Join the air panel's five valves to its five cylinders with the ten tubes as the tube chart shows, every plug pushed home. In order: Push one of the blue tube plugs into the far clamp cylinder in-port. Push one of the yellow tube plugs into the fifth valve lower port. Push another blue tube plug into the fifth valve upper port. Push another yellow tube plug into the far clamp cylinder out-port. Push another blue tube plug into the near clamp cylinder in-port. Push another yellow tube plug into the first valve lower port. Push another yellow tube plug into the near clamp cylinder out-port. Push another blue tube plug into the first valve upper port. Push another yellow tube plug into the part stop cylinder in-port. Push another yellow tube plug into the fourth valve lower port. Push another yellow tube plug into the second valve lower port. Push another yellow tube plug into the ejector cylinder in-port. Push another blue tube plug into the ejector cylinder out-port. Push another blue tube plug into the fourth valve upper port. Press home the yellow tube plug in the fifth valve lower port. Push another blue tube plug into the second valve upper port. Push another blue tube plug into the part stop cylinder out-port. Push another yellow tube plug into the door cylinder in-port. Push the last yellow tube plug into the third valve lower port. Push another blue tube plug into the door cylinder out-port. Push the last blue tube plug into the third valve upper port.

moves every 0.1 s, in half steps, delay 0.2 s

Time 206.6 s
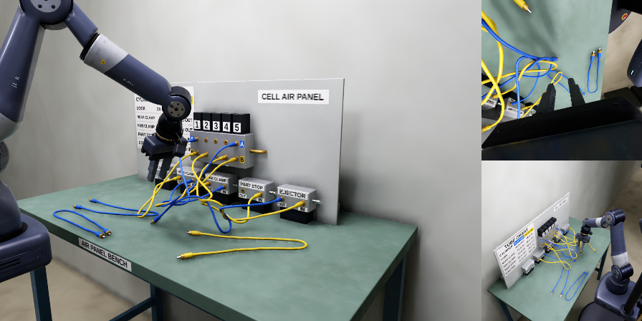C511 R439562487466589529436500424028e399455447

R457582495
R477580496
R492568499
R498548498
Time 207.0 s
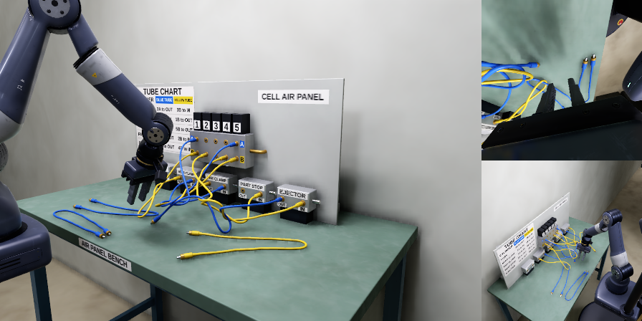C511 R426579486463589527441500419028e401457450

R500526498
R500512498
hold
hold
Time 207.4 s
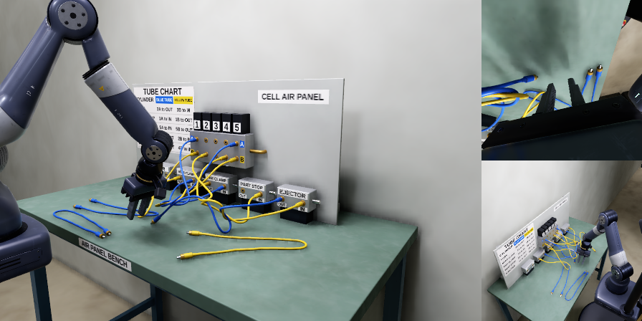C511 R425588486463589527441500420028e408463453

hold
R504498500497496494500
R506496499493492491500
R510496497488486483500
R516494496485482475500
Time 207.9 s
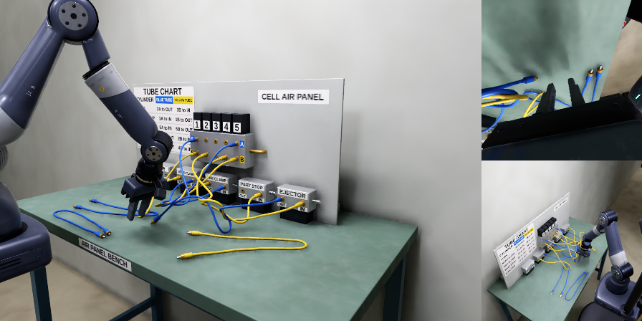C511 R426589486464590526441500419028e408463454

R520492496482478468500
R522492498480474464500
R523492504484478465500
R523494510489482473500
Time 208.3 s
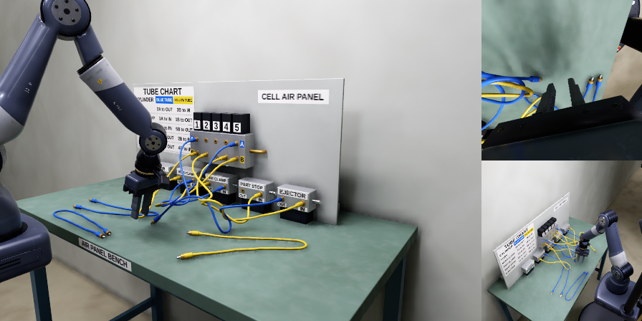C511 R429587485478597512453500412028e401459456

R522496516492488483500
R521498524497494490500
R517500528500498496500
R515500527
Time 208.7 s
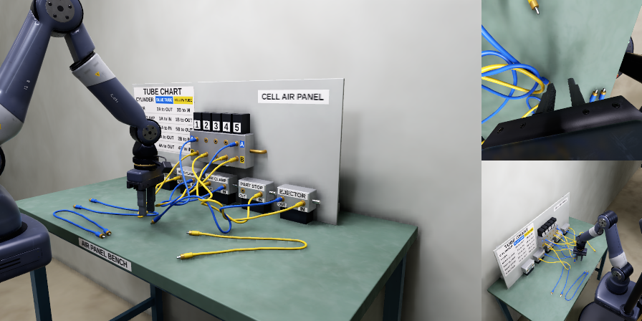C511 R434586487497600500465500406028e396458459

R509500525
R506500521
R504500516
R501500508
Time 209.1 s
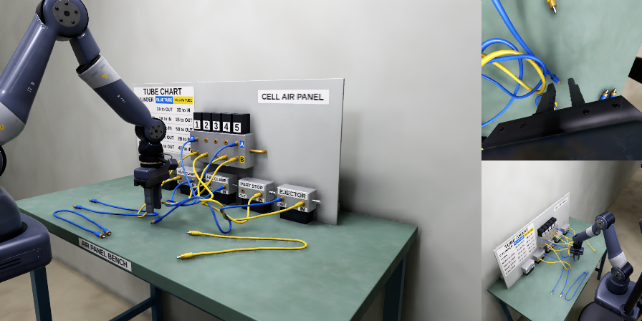C511 R437586493499600500466500406028e397460463

hold
hold
hold
R500506502502500504505
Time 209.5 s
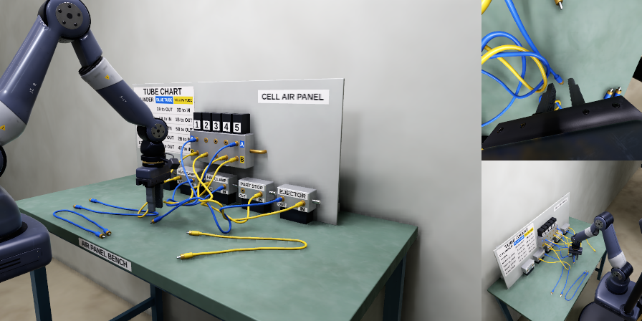C511 R437586496499600500466500406028e398460464

R501514506503500508500
R501522506505500513500
R501526506506500515500
R500528504505502512500
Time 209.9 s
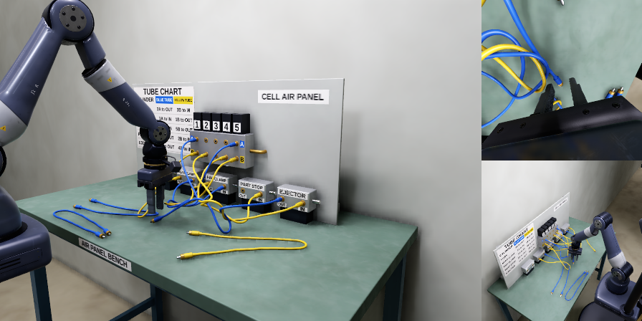C511 R437589497495600502466500406033e400462465

R498526502
R500520500500500502500
R500514500
hold
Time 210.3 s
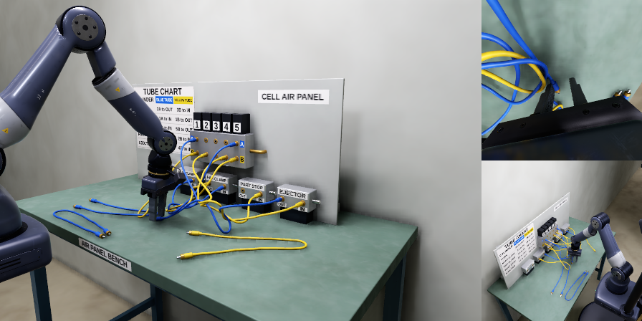C511 R437594497488599504466500406033e405466466

R498506498
hold
hold
hold
hold
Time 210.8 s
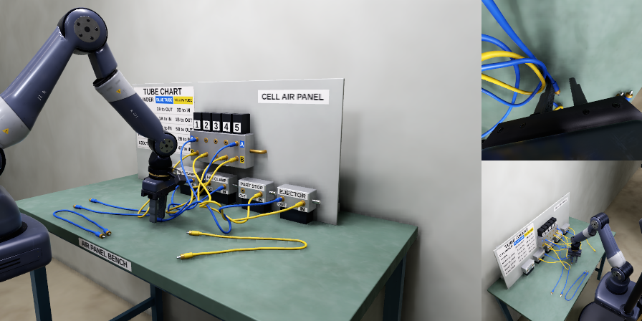C511 R438595498488599505466500406033e406467467

R498506498500500500467
hold
hold
hold
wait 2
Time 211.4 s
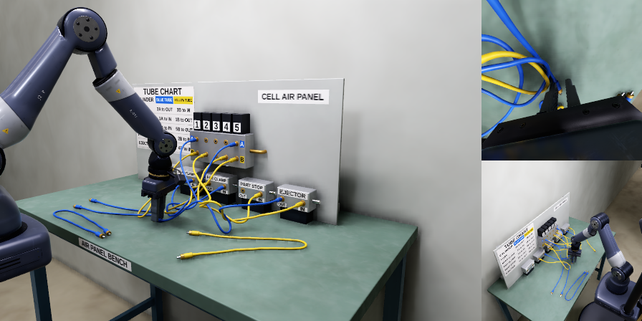C511 R438595498488599505466501406013e406467467

R500500500500500500505
hold
hold
hold
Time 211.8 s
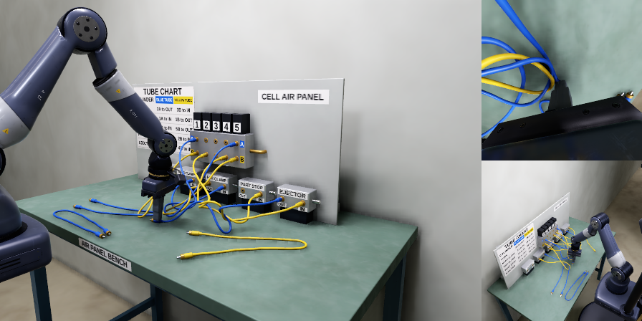C511 R438595498488599505466501406000e406467467

hold
hold
R500500498500500500528
hold
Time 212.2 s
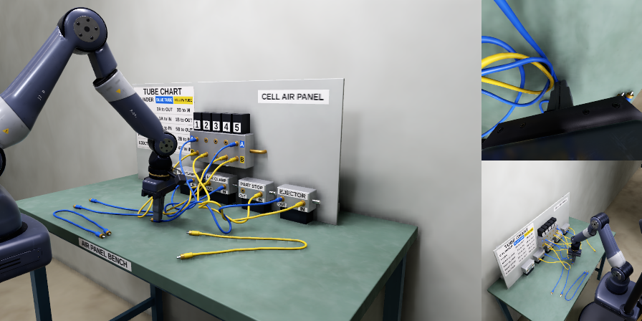C511 R438595498488599505466501406000e406467467

hold
hold
hold
hold
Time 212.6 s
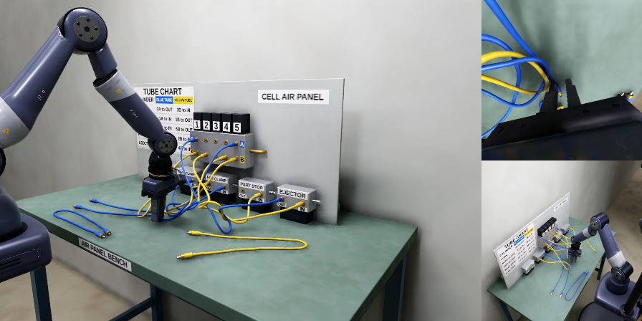C511 R438595498488599505466501406023e406467467

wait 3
R500496500
R500490500
R500480500
R500474500
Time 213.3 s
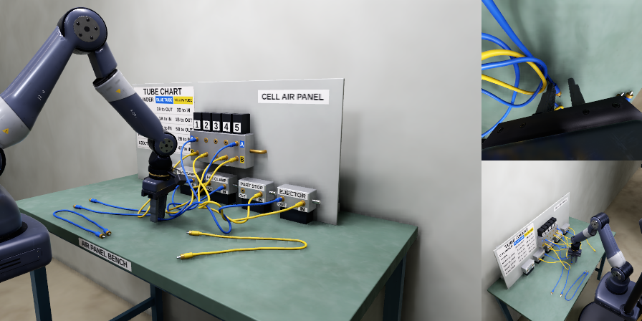C511 R438595498488599505466501406028e406467467

R500470498
R500470498
R500476500
R500486500
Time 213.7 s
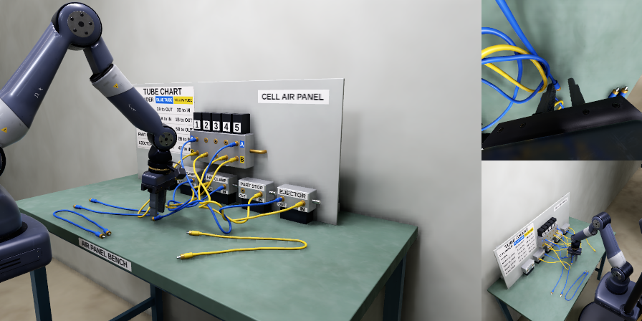C511 R438590498488599505466501406028e403464465

hold
hold
hold
hold
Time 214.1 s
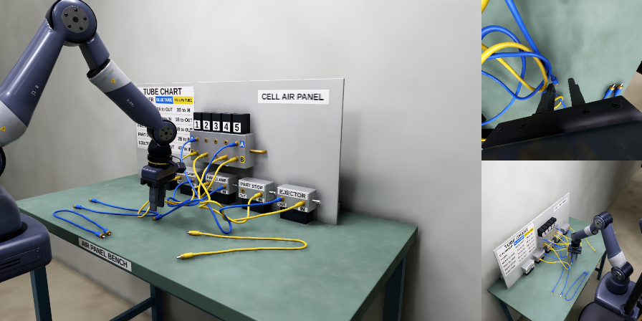C511 R438587498488599505466501406028e402462464

hold
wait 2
R494502503
R487506507
R477510515
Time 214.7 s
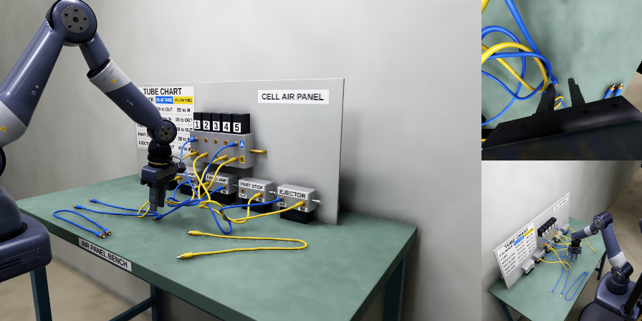C511 R438587498488599505466501406028e402462464

R472512517
R473510515
R481506510
R490502505
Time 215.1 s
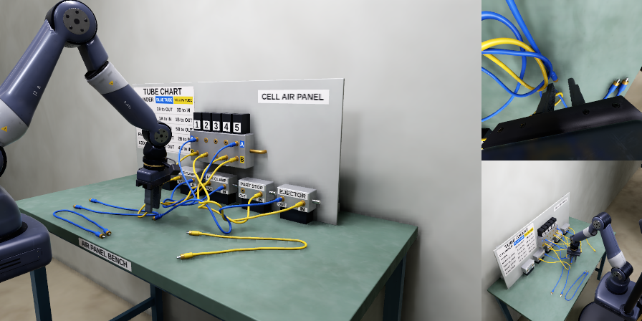C511 R433589501488599505466501406028e400463466

hold
hold
hold
hold
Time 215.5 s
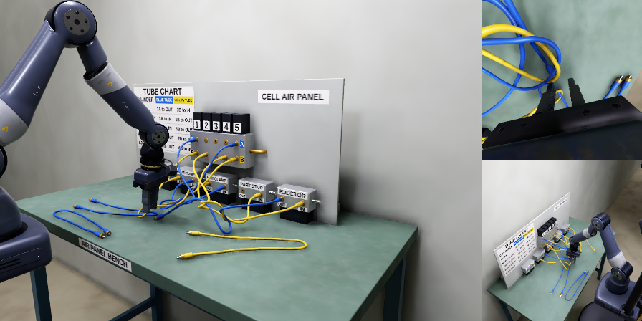C511 R431590502488599505466501406028e400463467

hold
hold
hold
hold
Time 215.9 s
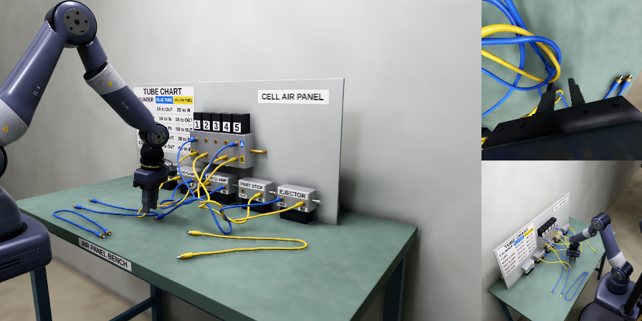C511 R431590502488599505466501406028e400463467

hold
hold
hold
hold
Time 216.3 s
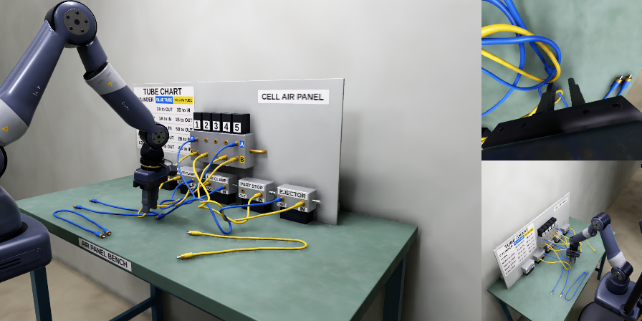C511 R431590502488599505466501406028e400463467

hold
hold
hold
hold
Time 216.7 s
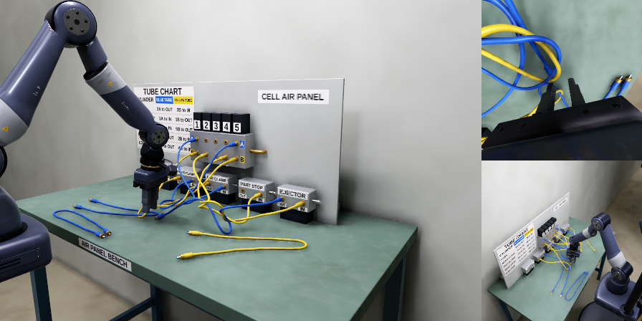C511 R431590502488599505466501406028e400463467

hold
hold
hold
hold
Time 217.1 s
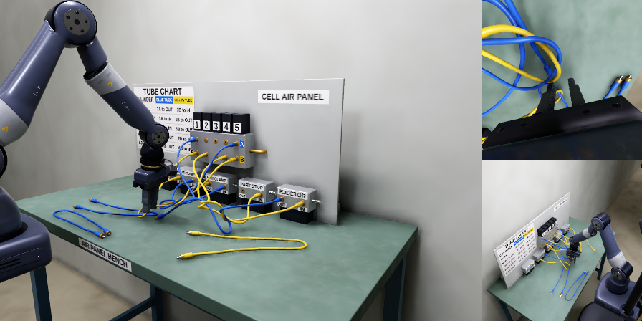C511 R431590502488599505466501406028e400463467

hold
hold
hold
hold
hold
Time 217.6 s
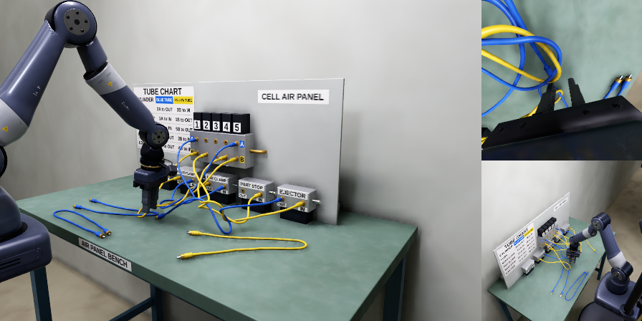C511 R431590502488599505466501406028e400463467

hold
R494502505500502502508
R491506509501502506500
R488510515503504508500
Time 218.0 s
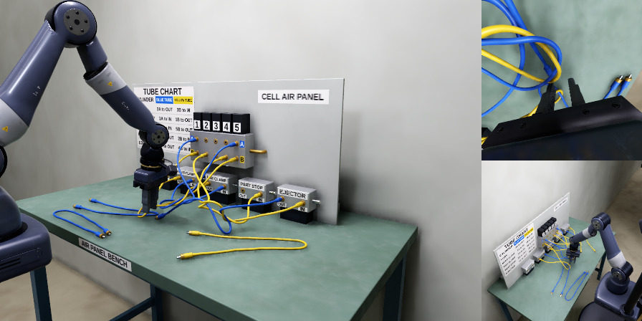C511 R431590502488599505466501406028e400463467

R486512518503506508500
R492518515503504506500
R499522512
R505520508500500502500
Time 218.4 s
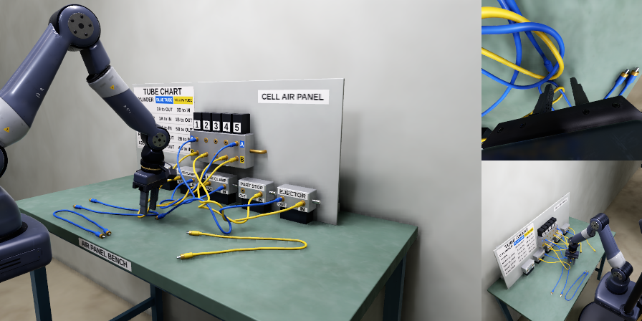C511 R429592505484598507463500407036e401465469

R504516504
hold
hold
R500500500
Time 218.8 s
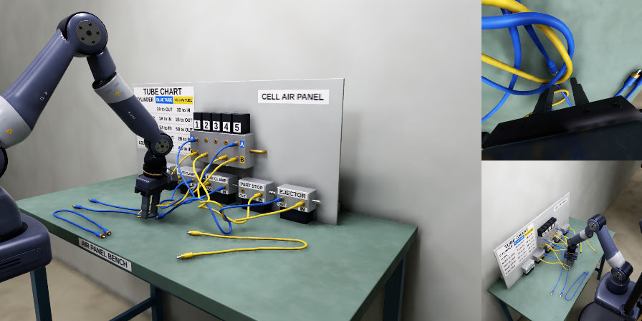C511 R429596507482598507462500407036e404468472

hold
R500502500500500500496
R506500497500502498500
R511498493500504496500
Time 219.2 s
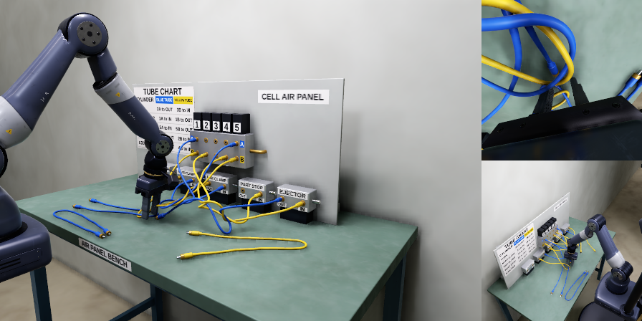C511 R429596508482598507462500407036e404469472

R519496490497504494500
R525498489497506492500
R529498491497508490500
R529496491497508492500
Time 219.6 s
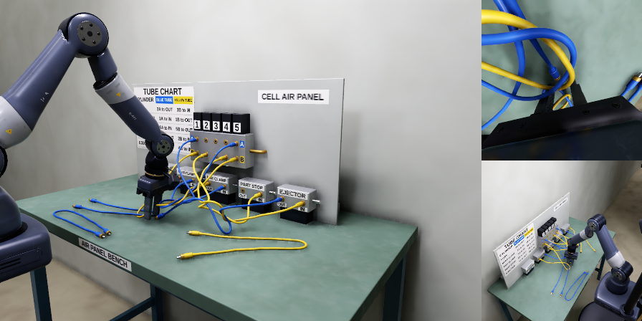C511 R432596507484599507460500408032e405468472

R523496491497506494500
R515498492497504494500
R508500495
hold
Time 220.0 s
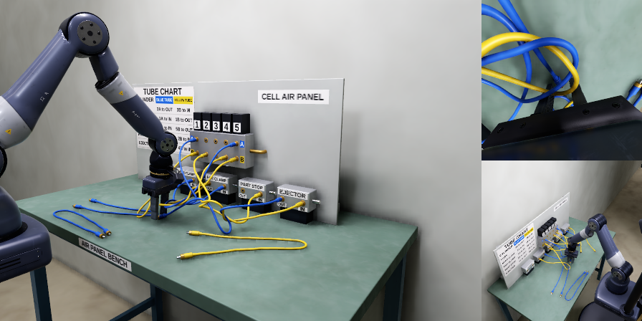C511 R438596505490599505456500410032e405468471

hold
hold
R504502500
R508504499
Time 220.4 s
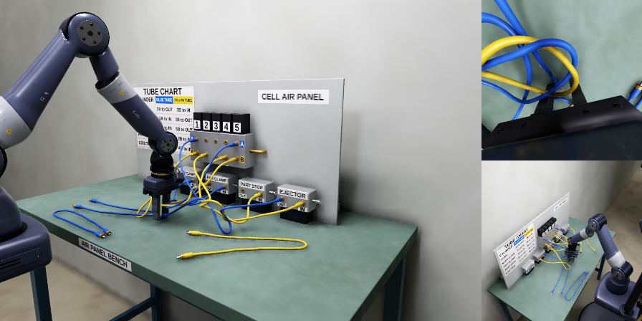C511 R439596504492600505455500411032e405468471

R506504499
hold
hold
hold
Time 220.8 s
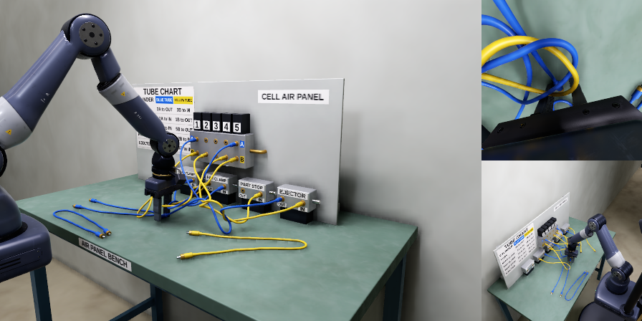C511 R440597504491600505455500411032e406469471

R500498500500500500468
hold
hold
hold
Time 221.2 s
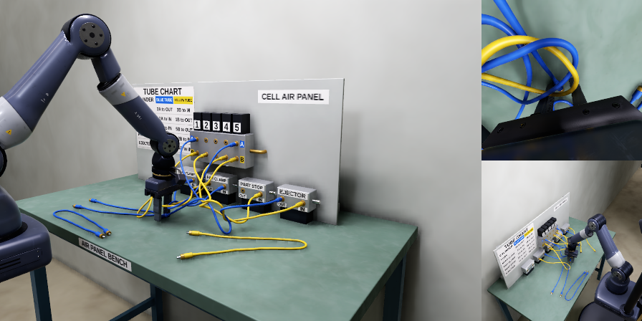C511 R440597505492600505455500411028e406469471

hold
hold
hold
hold
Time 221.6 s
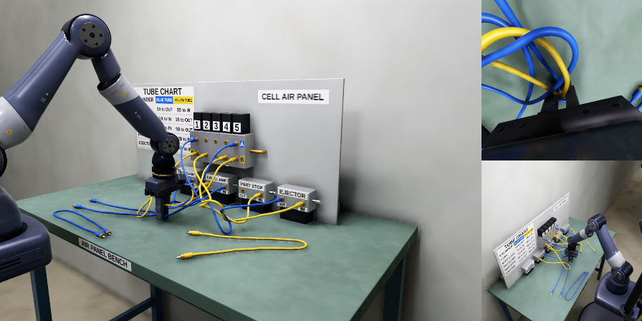C511 R440597505492600505455500411015e406469471

R500500498500500500512
hold
hold
R500498498
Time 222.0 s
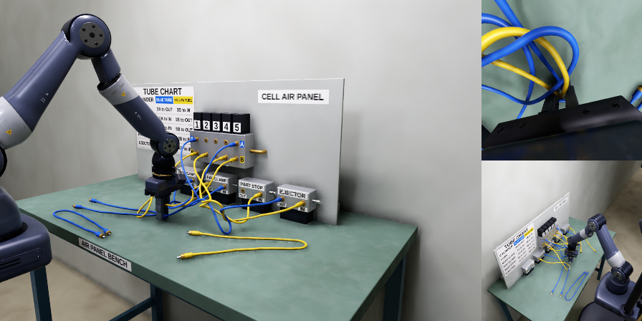C511 R440597505492600505455500411017e406469471

R498498496
R495498490
R492498485
R489498477
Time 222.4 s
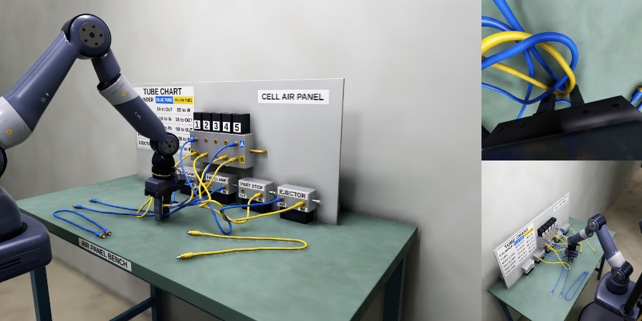C511 R440597504492600505455500411026e406469471

R487500473
R487500473
R487498473
R485498473
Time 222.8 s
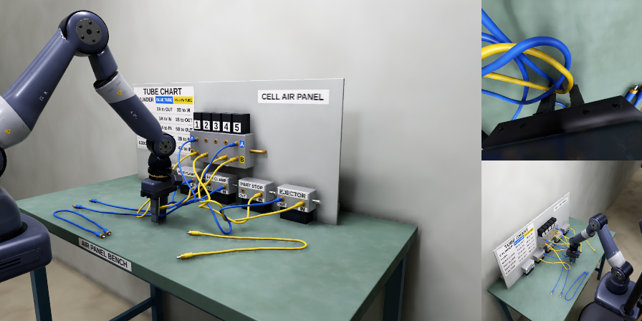C511 R438597500492600505455500411026e406468469

R485500475
R490500481
R495498488
R497498494
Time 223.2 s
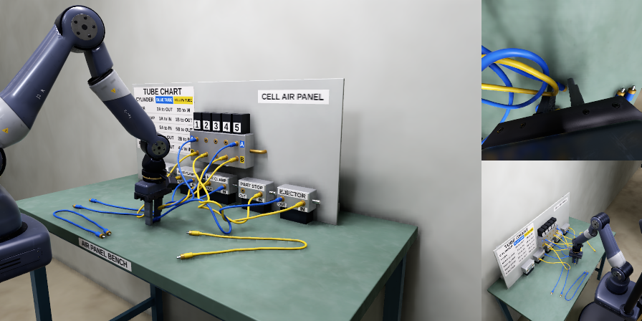C511 R435597495492600505455500411026e405466466

hold
hold
hold
R502498500500486504500
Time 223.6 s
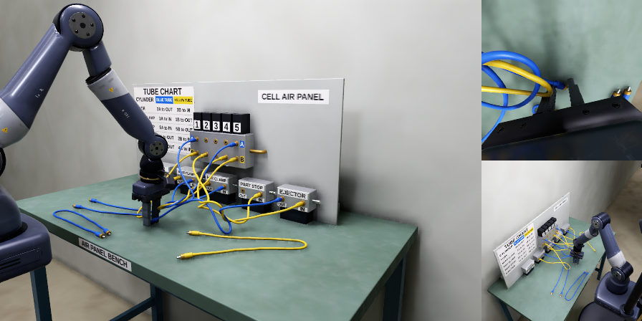C511 R434597493492600505455500411026e404465466

R502498500503472506500
R504498500503468508500
R504498498503470508500
R502498500502480504500
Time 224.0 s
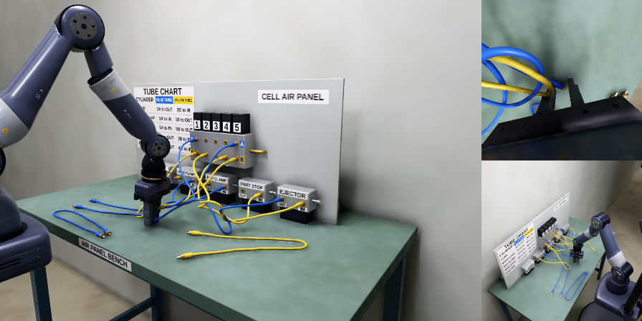C511 R434597494489599504464500407026e405466466

hold
hold
hold
R500500498500500500474
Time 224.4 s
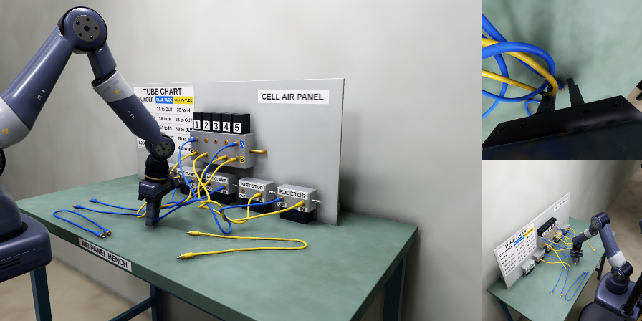C511 R435596494485599503479500402026e407467466

hold
hold
hold
hold
hold
